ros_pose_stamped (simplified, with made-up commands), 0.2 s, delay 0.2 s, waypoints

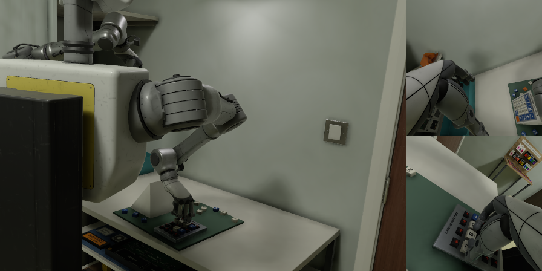R 524 -90 42, 0 0 -100, -48 -88 0, 10, tips 17 32 122, 18 69 124, 7 47 77, -11 44 69. L 591 160 493, 0 0 -100, -100 0 0, 104, tips 9 10 133, 25 -112 135, 6 -113 135, -11 -113 131. Base. Camera -667 -537 621, 93 30 -20, 32 -94 7
right_pose: {position: {x: 0.5242, y: -0.0896, z: 0.0417}, orientation: {x: -0.968, y: 0.250, z: 0.000, w: 0.000}}
right_gripper: {position: 0.0097}
right_thumb: {thumb_x: 0.0167, thumb_y: 0.0325, thumb_z: 0.1224}
right_index: {index_x: 0.0182, index_y: 0.0694, index_z: 0.1235}
right_middle: {middle_x: 0.0069, middle_y: 0.0473, middle_z: 0.0767}
right_ring: {ring_x: -0.0105, ring_y: 0.0438, ring_z: 0.0685}
left_pose: {position: {x: 0.5908, y: 0.1602, z: 0.4930}, orientation: {x: 0.707, y: -0.707, z: -0.001, w: 0.001}}
left_gripper: {position: 0.1037}
left_thumb: {thumb_x: 0.0088, thumb_y: 0.0099, thumb_z: 0.1331}
left_index: {index_x: 0.0249, index_y: -0.1125, index_z: 0.1348}
left_middle: {middle_x: 0.0065, middle_y: -0.1126, middle_z: 0.1353}
left_ring: {ring_x: -0.0114, ring_y: -0.1133, ring_z: 0.1313}
base: {forward: 0.0000, left: 0.0000, turn_left: 0.000}

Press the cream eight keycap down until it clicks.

right_pose: {position: {x: 0.5241, y: -0.0904, z: 0.0449}, orientation: {x: -0.968, y: 0.250, z: 0.000, w: 0.000}}
right_gripper: {position: 0.0098}
right_thumb: {thumb_x: 0.0165, thumb_y: 0.0332, thumb_z: 0.1224}
right_index: {index_x: 0.0179, index_y: 0.0689, index_z: 0.1235}
right_middle: {middle_x: 0.0069, middle_y: 0.0472, middle_z: 0.0800}
right_ring: {ring_x: -0.0105, ring_y: 0.0437, ring_z: 0.0712}
left_pose: {position: {x: 0.5903, y: 0.1601, z: 0.4932}, orientation: {x: 0.707, y: -0.707, z: -0.001, w: 0.000}}
base: {forward: -0.0004, left: 0.0002, turn_left: 0.000}
